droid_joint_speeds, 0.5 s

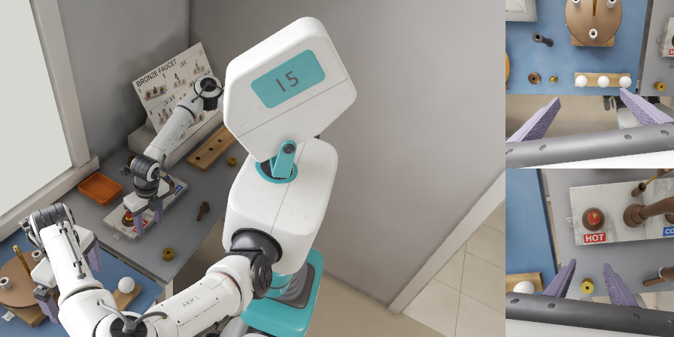R joints 100 7 -111 93 -81 70 -74, 413 18 87, 1 0 -100, -39 -92 0, 58. L joints -32 121 35 111 114 -80 37, 404 338 231, 0 0 -100, 0 -100 0, 128. Torso joints 354. Base. Camera -2 649 1087, 14 -71 -69, -94 -32 14

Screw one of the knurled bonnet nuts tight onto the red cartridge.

[-0.02, -0.18, -0.06, 0.32, -0.17, -0.14, 0.11, 0.54, 0.00, 0.00, 0.00, 0.00, 0.00, 0.00, 0.00, 0.00, 0.000, 0.000, 0.000, 0.000]
